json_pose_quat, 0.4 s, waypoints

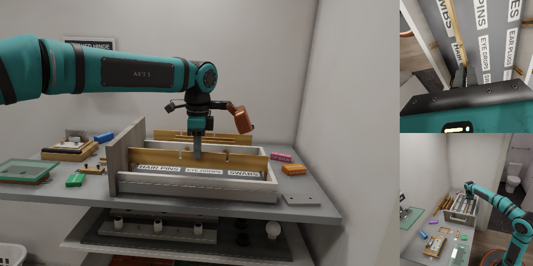R 545 -386 99, 0 -2 -100, 100 5 0, 5. Base. Camera -139 -471 398, 94 11 -32, 13 -99 3
{"arm": {"position": [0.545, -0.386, 0.099], "rotation": [0.007, 0.689, 0.725, -0.007], "gripper": 0.005}, "base": [0.000, 0.000, 0.000]}

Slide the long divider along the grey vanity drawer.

{"arm": {"position": [0.545, -0.387, 0.086], "gripper": 0.000}}
